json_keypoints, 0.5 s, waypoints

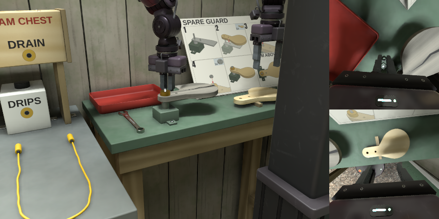R 331 -275 137, 0 0 -100, 1 -100 0, 70. L 436 18 51, 0 0 -100, -80 -60 0, 12. Base. Camera -378 377 330, 86 -37 -35, -40 -92 -2
{"right": {"points": [330.8, -275.4, 257.2, 331.0, -230.2, 137.2, 331.6, -320.2, 137.1]}, "left": {"points": [436.4, 18.0, 171.3, 423.4, 8.7, 51.3, 449.3, 27.9, 51.4]}, "base": [0.0, 0.0, 0.000]}

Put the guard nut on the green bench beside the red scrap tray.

{"right": {"points": [330.8, -275.4, 256.8, 331.0, -230.2, 136.9, 331.6, -320.2, 136.8]}, "left": {"points": [435.8, 18.9, 133.2, 418.4, 6.3, 13.2, 453.1, 32.1, 13.2]}}
